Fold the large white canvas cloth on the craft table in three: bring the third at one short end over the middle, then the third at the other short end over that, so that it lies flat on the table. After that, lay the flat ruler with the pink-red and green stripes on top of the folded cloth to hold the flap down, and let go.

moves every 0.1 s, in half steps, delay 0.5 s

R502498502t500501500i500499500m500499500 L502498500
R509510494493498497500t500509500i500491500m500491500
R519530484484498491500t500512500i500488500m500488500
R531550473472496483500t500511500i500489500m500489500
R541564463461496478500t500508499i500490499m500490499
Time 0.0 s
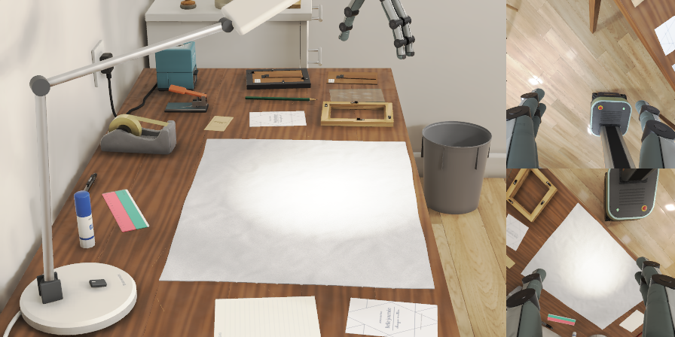C525 R552612627500600500566500425126t500425646i512574647m488574647e578562701 L616633481500600500434500575126t500575645i512426647m488426647e674595531

R543562454450498476500t500506500i500489500m500489500
R541548451444502477500t500506500i500489500m500489500
R526528449437506485500t500506500i500488500m500488500
R505508448435514493500t500507500i500489500m500489500
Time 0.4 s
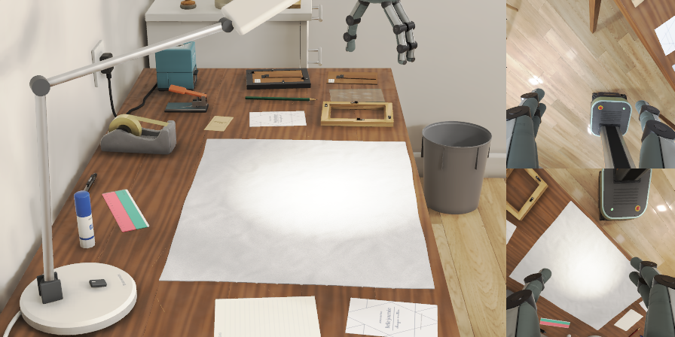C525 R554617624505600492566491426111t500435646i512563647m488563647e579561703 L616633481500600500434500575126t500575645i512426647m488426647e674595531

R477490452437522501500t500508500i500489500m500489500
R449478462440530509500t500508500i500495500m500495500
R424474477453536518500t500509500i500496500m500496500
R407478493464542524500t500509500
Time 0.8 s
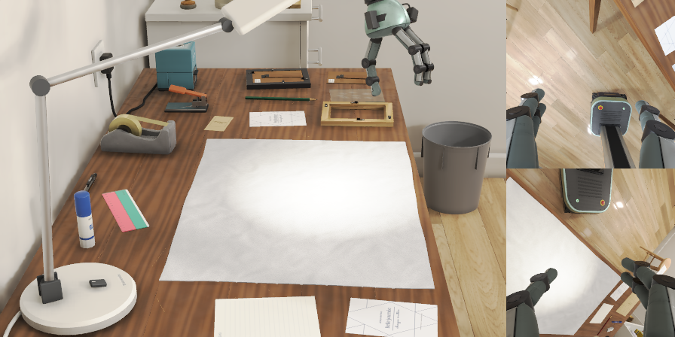C525 R563629614521588458562454436090t500443646i512551647m488551647e583559707 L616633481500600500434500575126t500575645i512426647m488426647e674595531

R394482512475548526500t500501500i500497500m500497500
R390492531487550525500t500511498i500488498m500488498
R390502548499550525500t500503499i500497499m500497499
R392510562508552521500t500515498i500492499m500492499
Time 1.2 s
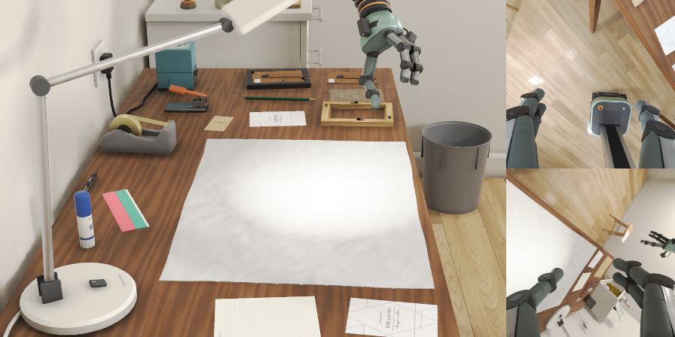C525 R555626604508561421554431452071t500452646i512540647m488540647e586555711 L616633481500600500434500575126t500575645i512426647m488426647e674595531

R404520576517550515500t500498501i500506501m500506501
R411530590527550511500e502508498 Le500500500
R430538595533546501500
R444554610543546491500
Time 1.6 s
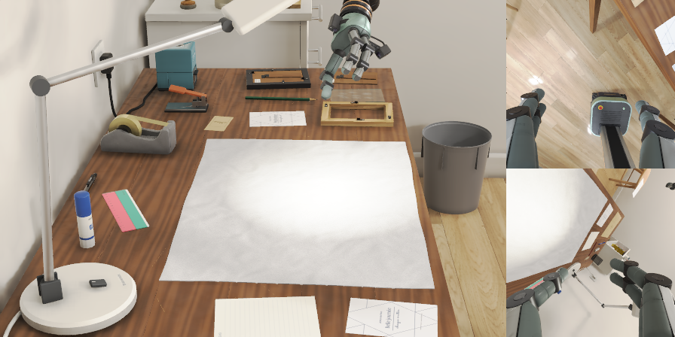C525 R531624607470547417549433444054t500461645i512533646m488533646e587555712 L616633481500600500434500575126t500575645i512426647m488426647e674595531

R467566613548540477500
R492562600546532466500
R515556583541524454500
R538548565537516443500
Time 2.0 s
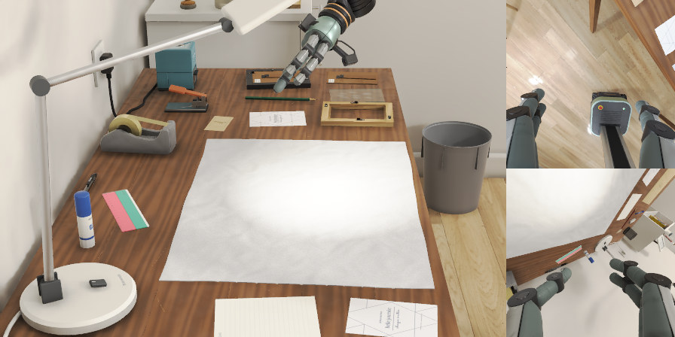C525 R510628623440552439532446422057t500462646i512537647m488537647e587556712 L616633481500600500434500575126t500575645i512426647m488426647e674596531

R556532543529508437500
R568514520521502434500
R564498505512498440500
R550488496507496454500
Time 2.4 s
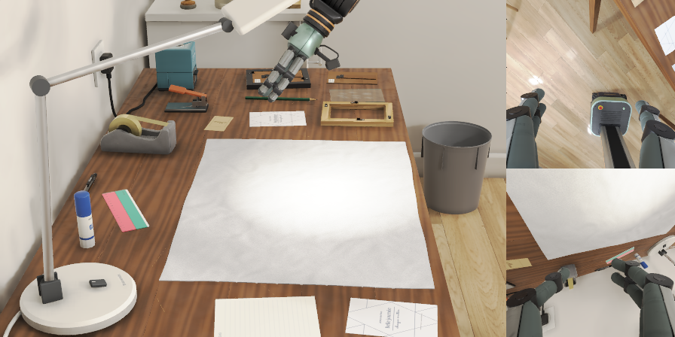C525 R504643647441578478500474404060t500461646i512538647m488538647e588560710 L616633481500600500434500575126t500575645i512426647m488426647e674595531

R532486495504496471500
R516490499501498487500
R506496501
hold
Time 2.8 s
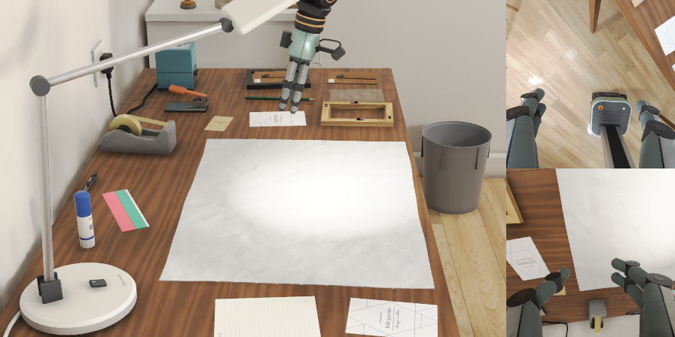C525 R516650655481598498489495401060t500461646i512538647m488538647e586565705 L616633481500600500434500575126t500575645i512426647m488426647e674596531

R502498500500500500500
hold
hold
hold
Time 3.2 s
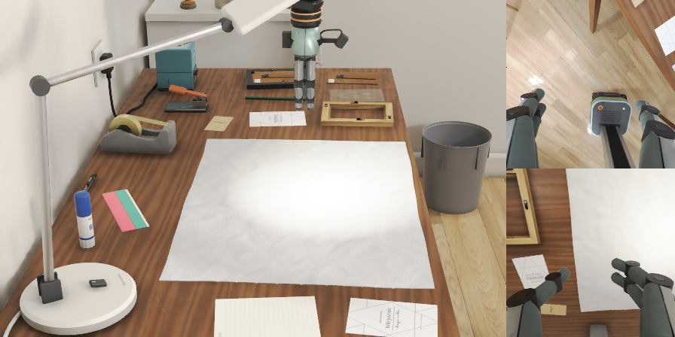C525 R522648655500600499491499400060t500461646i512538647m488538647e584568701 L616633481500600500434500575126t500575645i512426647m488426647e674596531

R502496502
R504494501
hold
hold
hold
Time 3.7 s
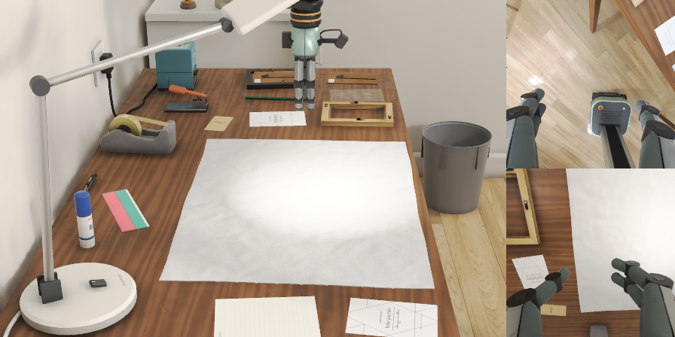C525 R522649655500600499491499400060t500461646i512538647m488538647e584569701 L616633481500600500434500575126t500575645i512426647m488426647e674596531

R504500499 L502504502
R504512499e500518498 L502516502e500516500
R502530502e500536498 L504532499e500534498
R502544502e501550496 L504544499e500544498
R502552500e504558491 L502552500e500544500
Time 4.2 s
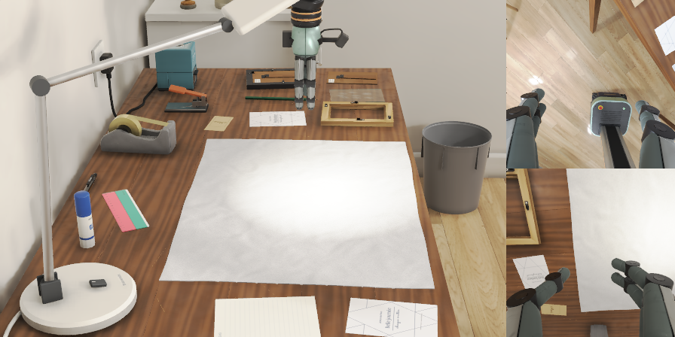C525 R522648655500600499491499400060t500461646i512538647m488538647e584568701 L616633481500600500434500575126t500575645i512426647m488426647e674596531

R502546500e503554493 L502548500e500542500
R502540500e501546496 L502542500e500542500
R502536502e500544498 L504538499e500542498
R504534501e498540500 L502536502e498540498
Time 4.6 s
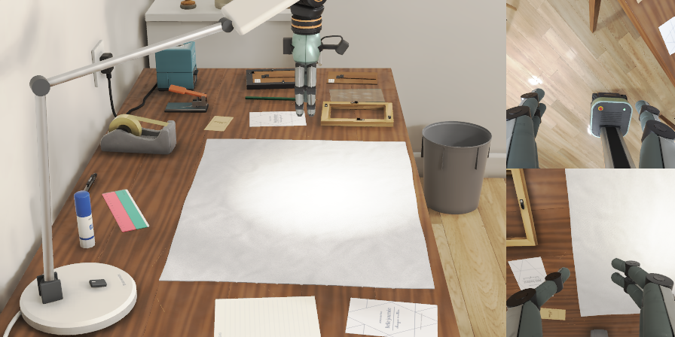C525 R522653655500600499491499400060t500461646i512538647m488538647e584572701 L616638481500600500434500575126t500575645i512426647m488426647e674599531

R502524500e495530505 L502526500e497538497
R502510500
hold
hold
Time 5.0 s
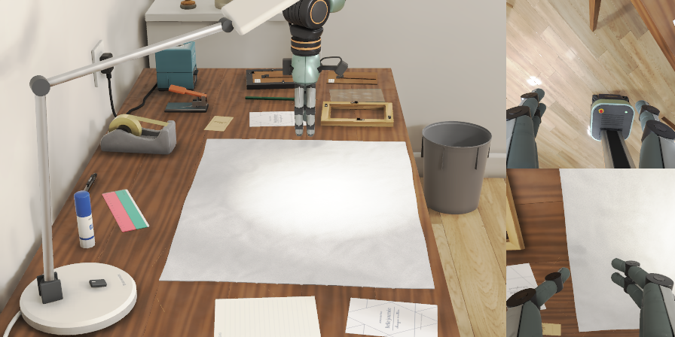C525 R522664655500600499491499400060t500461646i512538647m488538647e584583700 L616649481500600500434500575126t500575645i512426647m488426647e674608531

hold
hold
R502502500
R500514502
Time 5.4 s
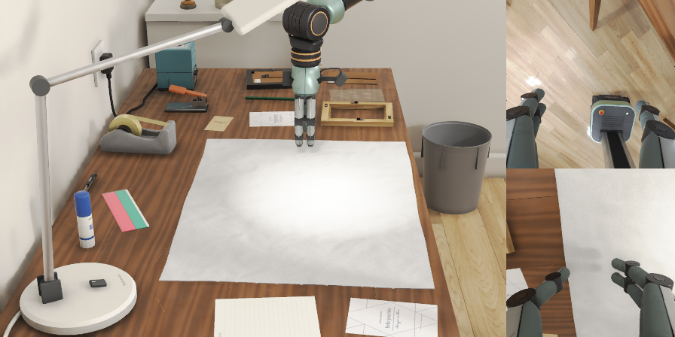C525 R522668655500600499491499400060t500461646i512538647m488538647e584588702 L616653481500600500434500575126t500575645i512426647m488426647e674616531

R498526502
R500522502
R502512500
R502506500
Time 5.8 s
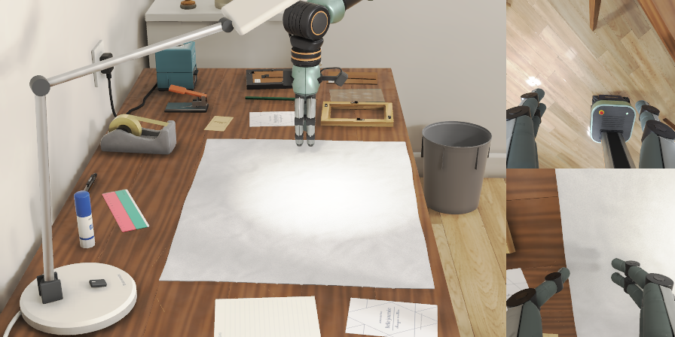C525 R522668655500600499491499400060t500461646i512538647m488538647e584588701 L616653481500600500434500575126t500575645i512426647m488426647e674615531

R503506497
R502506489
R500508480t500504500i500496500m500496500
R500508473t500513498i500491499m500491499
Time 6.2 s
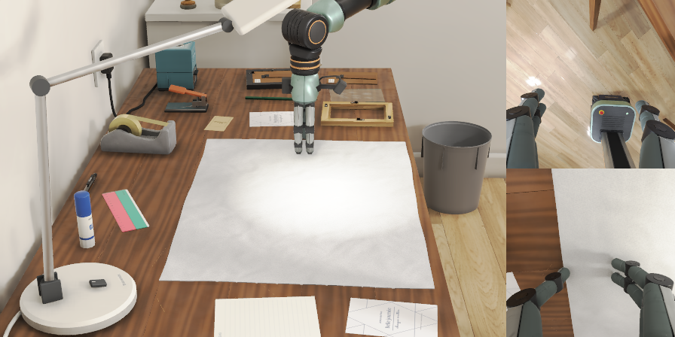C525 R522673655500600499491499400060t500461646i512538647m488538647e585592699 L616653481500600500434500575126t500575645i512426647m488426647e674615531

R500508471t500526494i500483497m500483497
R500508473t500534489i500478494m500477494
R501508477t500529490i500479494m500479494
R501504484t500517495i500484497m500484497 L502498502
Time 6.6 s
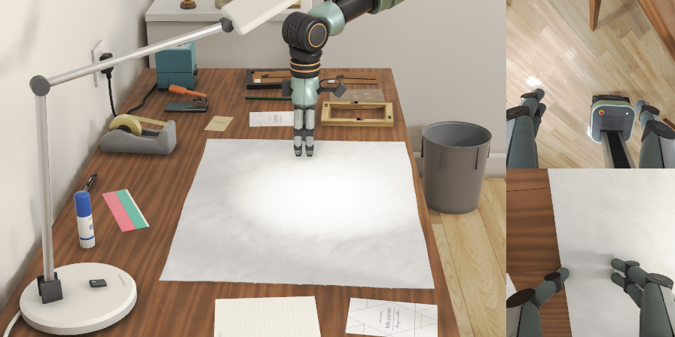C525 R521674654500600500491500400060t500460646i512537646m488537646e586595697 L616653481500600500434500575126t500575645i512426647m488426647e674615531

R501502484t500504501i500493500m500493500
R501502485t500497504i500498502m500499502
R501506485t500497504i500500502m500501502
R501508487t500496504i500502503m500503503
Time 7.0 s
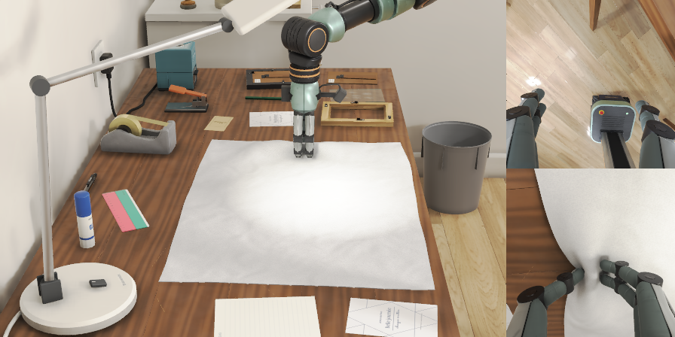C525 R521675648500600499491499400012t500488639i512517642m488517642e586599692 L616653481500600500434500575126t500575645i512426647m488426647e674615531

R502508489t500499502i500501502m500501502
R502508489t500507498i500495499m500495499
R502508489t500513494i500491497m500491497
Rt500518491i500487495m500488495
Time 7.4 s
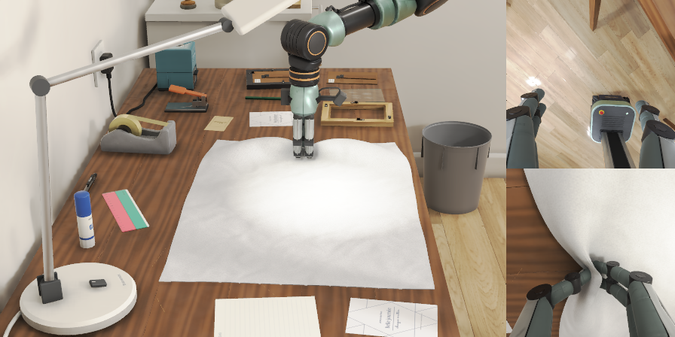C525 R521675645500600500491500400000t500493639i512509642m488509642e586602689 L616653481500600500434500575126t500575645i512426647m488426647e674615531

R503508495t500518491i500487495m500487495
Ri500487495
R504506499t500518491
Rt500518490i500487494m500487494
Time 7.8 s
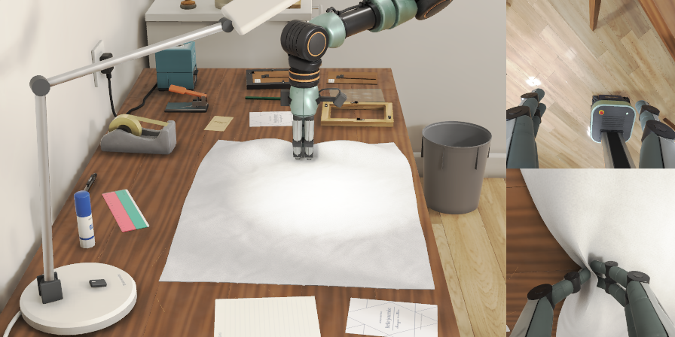C525 R520675643499600500491500400000t500492641i512507643m488507643e586604687 L616653481500600500434500575126t500575645i512426647m488426647e674615531

Ri500486494m500486494
Rt500519490
hold
hold
R503478505504500501500t500519489m500485493
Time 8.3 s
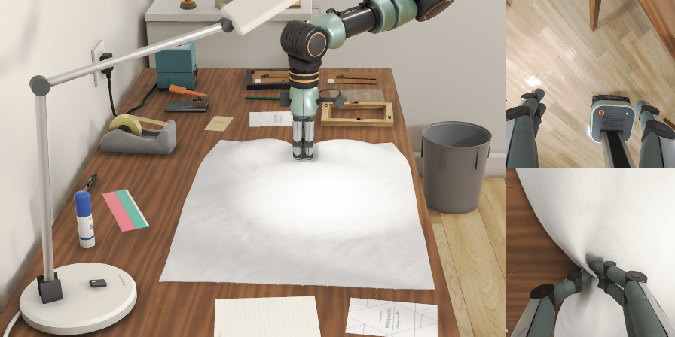C525 R520675642499600500491500400000t500494641i512506643m488506643e586604686 L616653481500600500434500575126t500575645i512426647m488426647e674615531

R501446506509500504500i500485493
R498416492514500507500t500519489
R500402471516502509500
R498410443513502512500m500484492
R496428421509502512500t500520488i500484492
R494460405504502511500
R494486395504504509500
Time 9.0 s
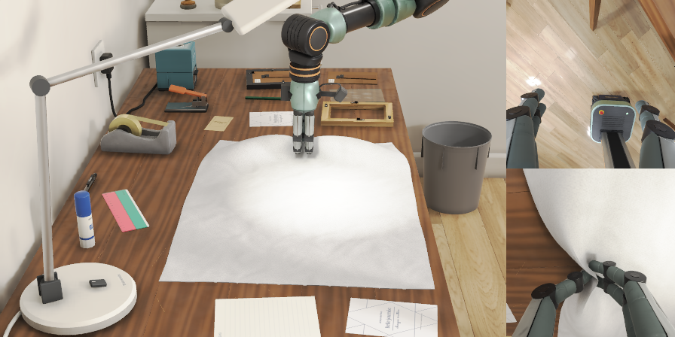C525 R520670643498600503491503400000t500494642i512505644m488506644e585602688 L616653481500600500434500575126t500575645i512426647m488426647e674616531

R495516397507502503500
R494540405510500498500
R495556417513500493500
R494560434516500488500
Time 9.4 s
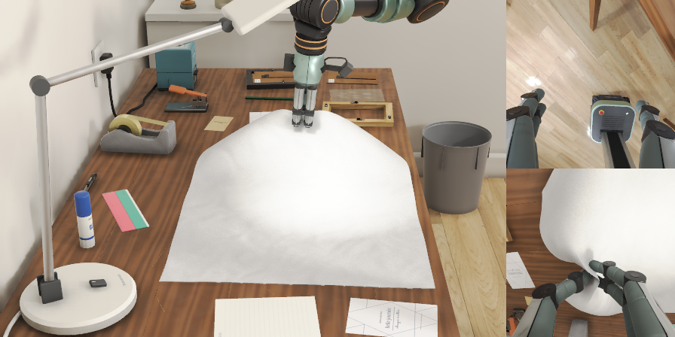C525 R519652632490599512489511401000t500495642i512505644m488506644e582605679 L616653481500600500434500575126t500575645i512426647m488426647e674616531

R495562448517498484500
R496558464515498485500
R501548475510500488500
R501532484503500493500
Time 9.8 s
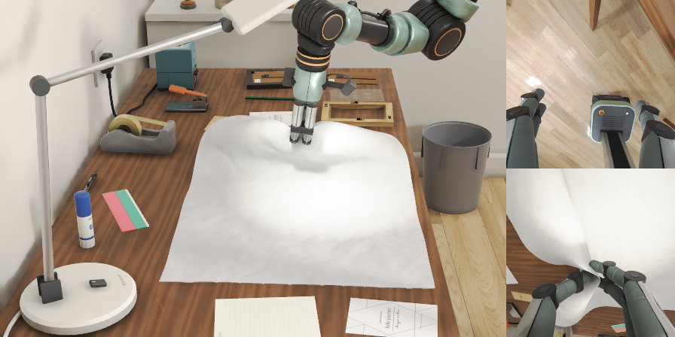C525 R517654611489598517487515402000t500495642i512505644m488506644e585615650 L616653481500600500434500575126t500575645i512426647m488426647e674616531

R502514491490500500500t500513493i500490495m500490495
R501504494480500502500t500499500i500501500m500501500
R502500498476500501500t500486503i500513502m500512502
R501500496476500501500t500488504i500511503m500510503
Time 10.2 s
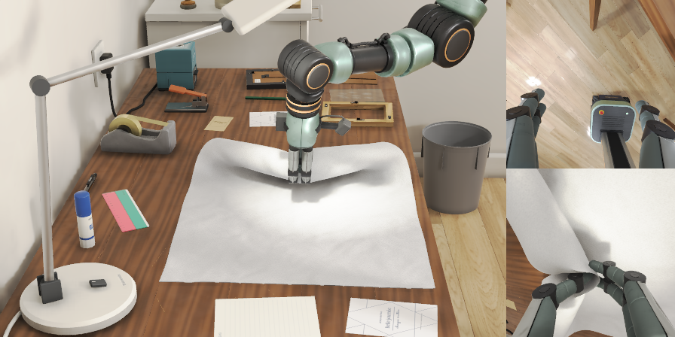C525 R516668599499596528491528404000t500495642i512505644m488506644e582610629 L616653481500600500434500575126t500575645i512426647m488426647e674616531

R501500496478500501500t500482503i500517502m500516502
R501500494476500501500t500493501i500507501m500506501
R499500494476500501500t500490500i500510500m500510500
R501500494478500501500t500497500i500503500m500504500
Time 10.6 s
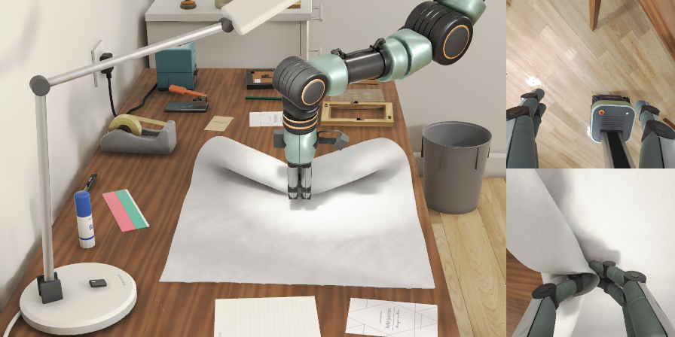C525 R516672596502597524491524403000t500494642i512506644m488506644e581609627 L616653481500600500434500575126t500575645i512426647m488426647e674616531

R503498493486500501500t500490500i500509500m500509500
R502498491t500494500i500504500m500504500
R502498491t500488500i500509500m500509500
R500498492t500490500
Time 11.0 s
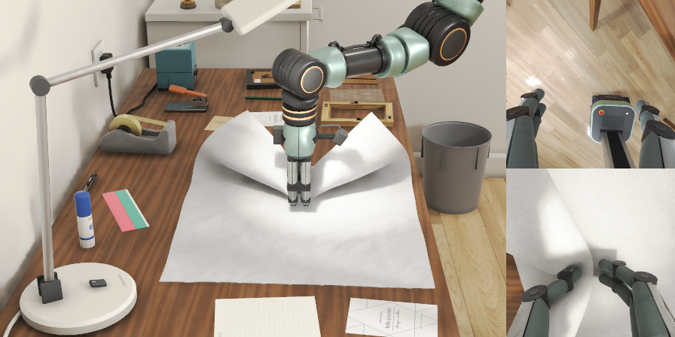C525 R516673594501600506491506401026t500478646i512521647m488521647e582612635 L616653481500600500434500575126t500575645i512426647m488426647e674616531

Rt500491500
hold
hold
Rt500499500
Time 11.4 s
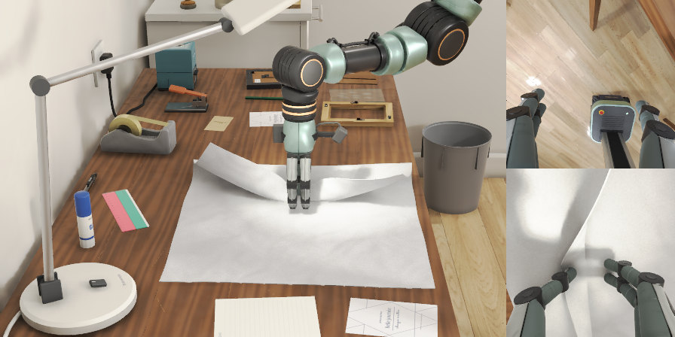C525 R516673592500600495491496400041t500470645i512528647m488528647e582613639 L616653481500600500434500575126t500575645i512426647m488426647e674616531

Rt500501500
R502500500504500501500
R502502500508500500500t500502500
R502502500508500498500t500502500
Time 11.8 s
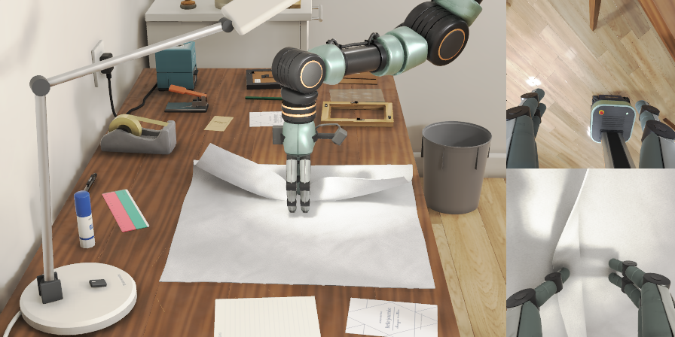C525 R516673591501600496491496400056t500460645i512534647m488534647e582612638 L616653481500600500434500575126t500575645i512426647m488426647e674616531

R502502502t500503500
R502502510
R503502526t500501500
R506502546t500504500i500496500m500496500
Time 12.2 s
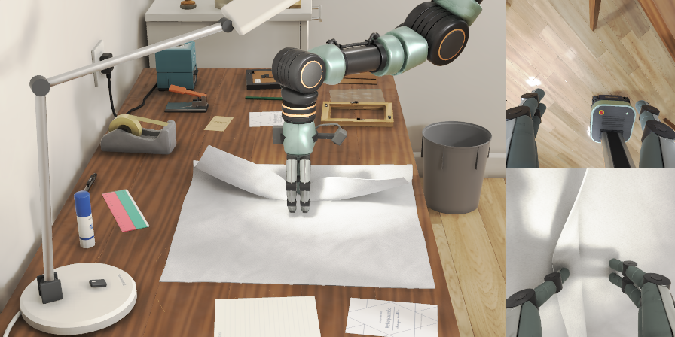C525 R516673591500600497491497400056t500461645i512534647m488534647e582612637 L616653481500600500434500575126t500575645i512426647m488426647e674616531

R507502562t500507499i500493499m500492499
R507502570
R508504574t500503500
R508502574i500497500m500496500
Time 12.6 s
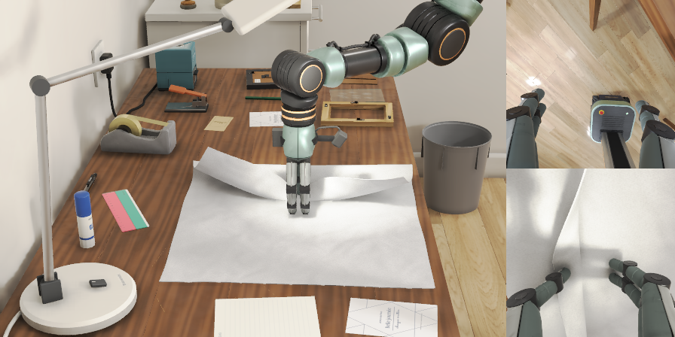C525 R516673592501600501491501400054t500463645i512534647m488535647e582612635 L616653481500600500434500575126t500575645i512426647m488426647e674616531

R509502574
R509502574
R508504574500500500500t500498501
R506504568
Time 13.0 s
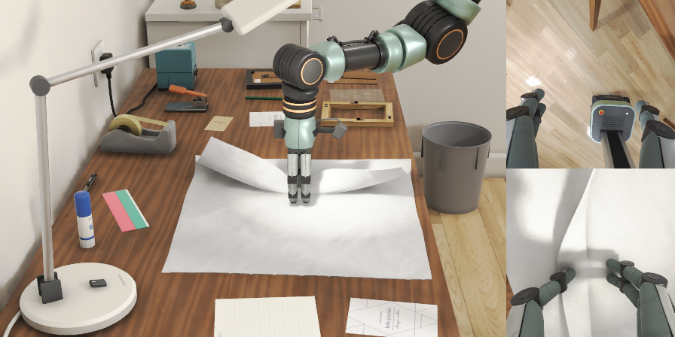C525 R517674603501600500491500400041t500471644i512529646m488530646e583614646 L616653481500600500434500575126t500575645i512426647m488426647e674616531

R508502556t500497501
R505502534
R503504516
hold
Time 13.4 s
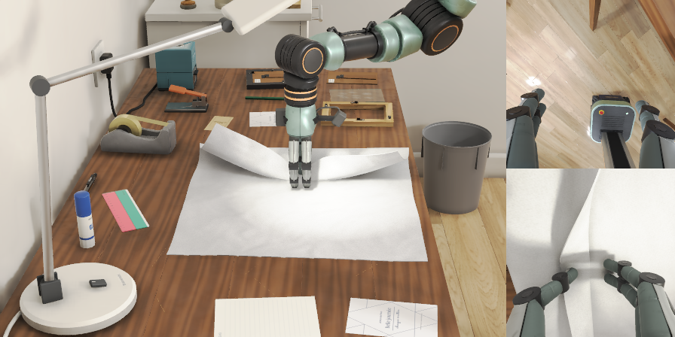C525 R518674617501600500491500400036t500473644i512526646m488527646e584613661 L616653481500600500434500575126t500575645i512426647m488426647e674616531

hold
hold
R502494500i500501500m500500501
R501484496t500494502i500505501m500504501
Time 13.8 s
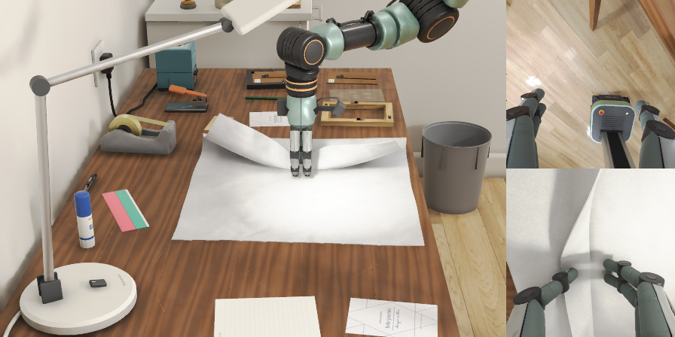C525 R519674628501600500491500400036t500473644i512526646m488527646e585611672 L616653481500600500434500575126t500575645i512426647m488426647e674616531

R499476488t500491501i500509501m500509500
R499470476t500490501i500511501m500511500
R498464441t500493500i500508500
R495462407
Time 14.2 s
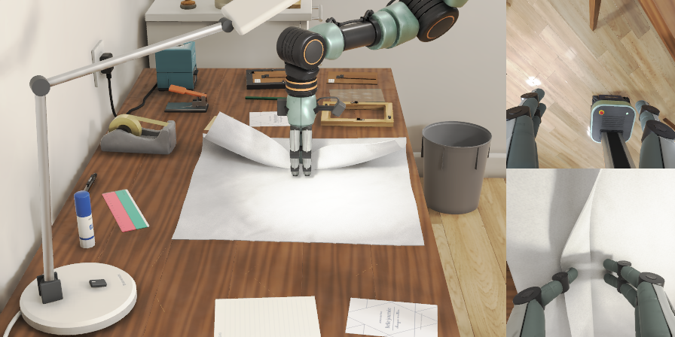C525 R519674628500600500491500400036t500473644i512526646m488527646e585611672 L616653481500600500434500575126t500575645i512426647m488426647e674616531

R491470379
R489482370
R489490363498500502500
R490496367
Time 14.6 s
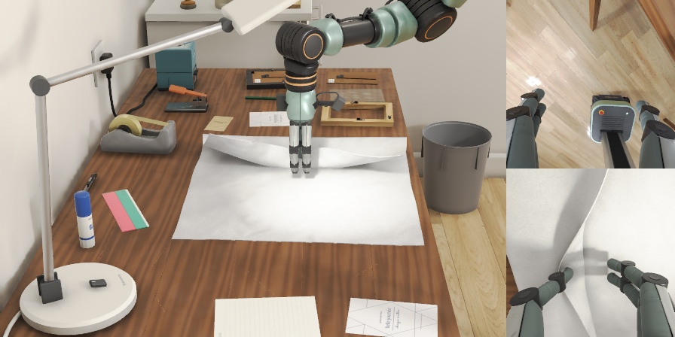C525 R518670626501600500491500400052t500465646i512534647m488534647e584611670 L616653481500600500434500575126t500575645i512426647m488426647e674616531

R492508373
R490518388
R493522420
R498522453
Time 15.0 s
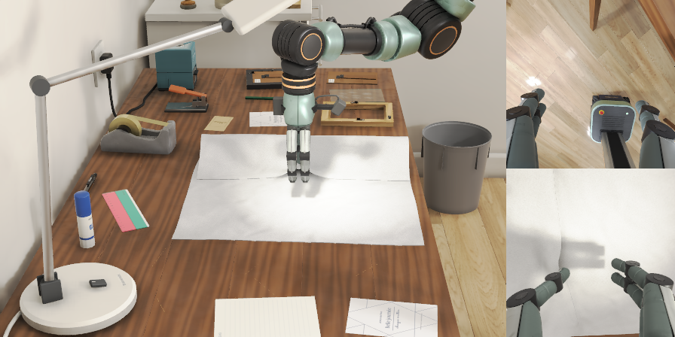C525 R516664602501600500491500400060t500461646i512538647m488538647e581612647 L616653481500600500434500575126t500575645i512426647m488426647e674616531

R500516482
hold
hold
hold
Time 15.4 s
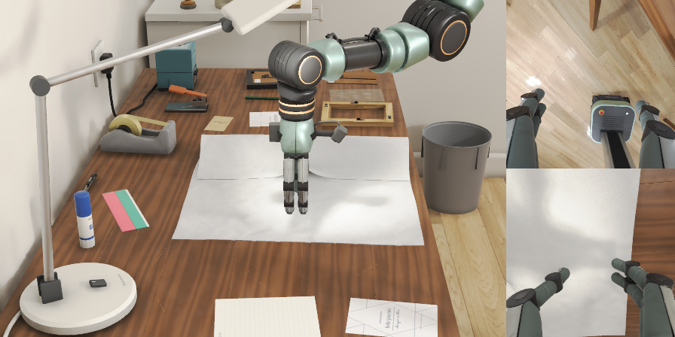C525 R514666575500600500491500400060t500461646i512538647m488538647e578604621 L616653481500600500434500575126t500575645i512426647m488426647e674616531

hold
hold
hold
R503498503
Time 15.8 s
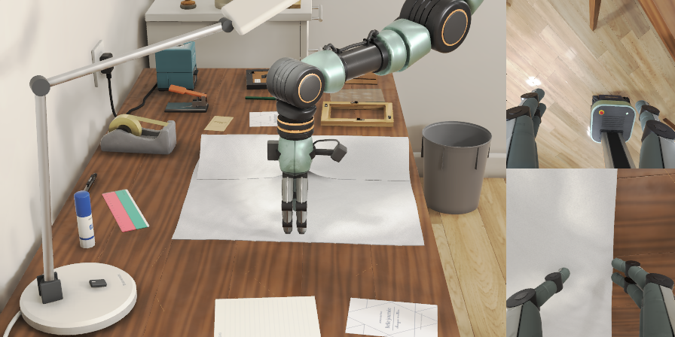C525 R513670568500600500491500400060t500461646i512538647m488538647e577600615 L616653481500600500434500575126t500575645i512426647m488426647e674616531

hold
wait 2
R503488526t500509500i500492500m500492500
R505478554t500512500i500488500m500488500
R508472578t500512500i500488500m500488500
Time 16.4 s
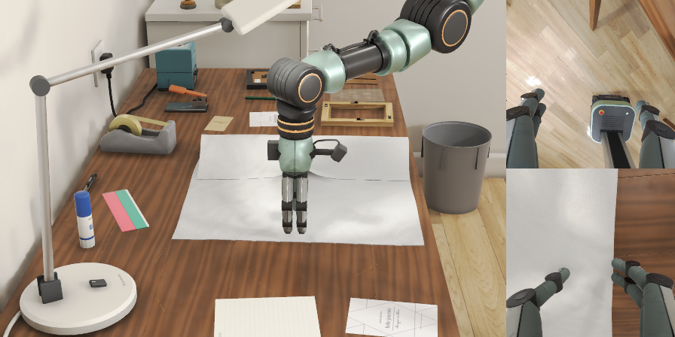C525 R513670568500600500491500400060t500461646i512538647m488538647e577600615 L616653481500600500434500575126t500575645i512426647m488426647e674616531

R511466592t500504499i500497499m500497499
R513470601t500514496i500490497m500489497
R512478604t500505499i500497499m500496499
R511488602t500513496i500489498m500489498
